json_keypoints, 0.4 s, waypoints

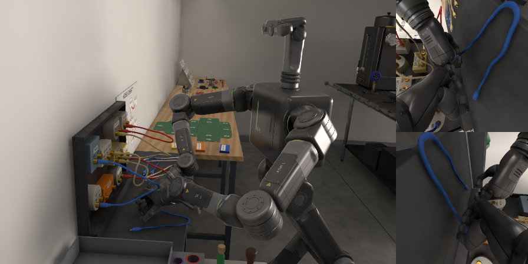R 482 -93 843, 62 -36 -70, 51 86 0, 0, tips 17 36 106, 19 56 108, 7 45 62, -10 43 56, -22 41 51. L 514 27 865, 71 2 -70, -4 100 0, 10, tips 17 -30 106, 18 -65 107, 7 -43 74, -10 -40 66, -21 -39 60. Base. Camera 586 1119 1513, -23 -93 -29, -97 22 4
{"right": {"points": [407.5, -49.2, 927.1, 476.6, -101.4, 843.5, 486.7, -84.2, 843.4], "thumb": [17.5, 36.5, 106.1], "index": [18.6, 55.5, 107.9], "middle": [6.7, 45.0, 62.2], "ring": [-9.6, 42.8, 55.9], "little": [-21.9, 41.5, 51.0]}, "left": {"points": [428.5, 24.5, 948.6, 513.6, 42.2, 864.6, 514.7, 12.7, 864.6], "thumb": [17.4, -29.5, 106.1], "index": [17.7, -64.7, 107.5], "middle": [6.5, -43.3, 74.4], "ring": [-9.8, -40.1, 66.1], "little": [-21.4, -39.0, 60.0]}, "base": [0.0, 0.0, 0.000]}

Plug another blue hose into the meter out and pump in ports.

{"right": {"points": [407.6, -49.1, 927.0, 476.7, -101.4, 843.4, 486.8, -84.1, 843.4], "thumb": [18.5, 44.0, 102.1], "index": [20.5, 48.0, 104.0], "ring": [-9.7, 43.0, 55.8], "little": [-21.4, 41.0, 51.6]}, "left": {"points": [428.4, 26.9, 929.3, 513.6, 47.8, 846.0, 515.7, 18.2, 846.0], "thumb": [17.4, -29.3, 106.2], "index": [17.0, -64.8, 107.8], "middle": [6.5, -43.3, 74.5], "ring": [-9.9, -40.2, 66.5], "little": [-21.2, -39.1, 59.3]}, "base": [0.2, -0.1, 0.000]}
